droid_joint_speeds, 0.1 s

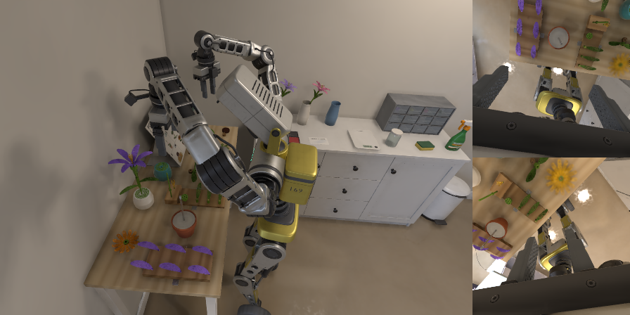R joints 157 36 -121 86 -36 109 -110, 349 -198 503, -7 4 -100, -42 -91 0, 38. L joints 162 31 -123 79 -35 112 -132, 345 196 551, 3 0 -100, 12 -99 0, 110. Torso joints 469. Base. Camera 25 753 1031, 15 -73 -66, -97 -23 4

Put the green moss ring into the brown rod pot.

[-0.32, 0.50, -0.03, 0.13, -0.33, -0.14, 0.85, 0.65, -0.03, 0.78, 0.19, 0.64, -0.45, 0.12, 0.50, 0.00, 0.003, 0.000, 0.000, 0.00]
